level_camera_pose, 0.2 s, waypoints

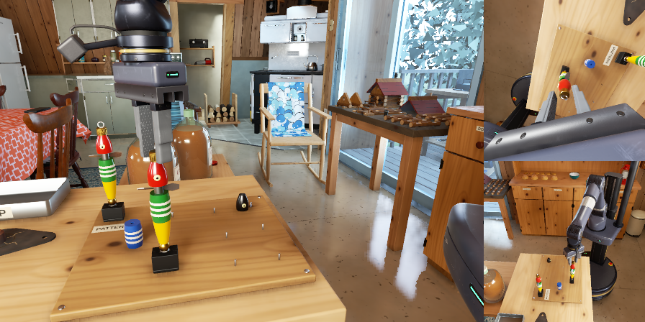R -123 123 423, 0 100 0, -72 0 69, 33. Camera 320, 0 31 95, 100 0 0
R469531356500600500428500569033

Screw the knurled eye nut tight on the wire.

R469531356500600500428500570041
